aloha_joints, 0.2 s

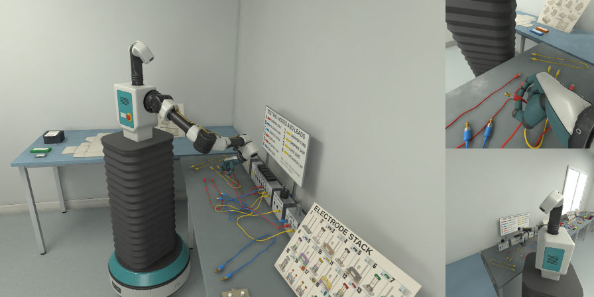R joints -8 66 86 106 -100 -71, 220 -464 84, -49 8 -87, 22 98 -4, 2, tips 19 34 106, 20 57 107, 7 45 62, -10 43 56, -22 42 51. Torso joints 419. Base. Camera -969 -1389 846, 73 58 -37, 63 -77 4
[-0.137, 1.155, 1.496, 1.856, -1.751, -1.233, 0.02, 0.019, 0.034, 0.106, 0.020, 0.057, 0.107, 0.007, 0.045, 0.062, -0.010, 0.043, 0.056, -0.022, 0.042, 0.051, 0.419, 0.000, 0.000, 0.000]

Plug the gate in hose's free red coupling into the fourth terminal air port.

[-0.111, 1.155, 1.431, 1.817, -1.692, -0.973, 0.00, 0.020, 0.043, 0.102, 0.021, 0.048, 0.102, 0.007, 0.045, 0.062, -0.010, 0.043, 0.056, -0.022, 0.042, 0.051, 0.419, 0.000, 0.000, 0.000]
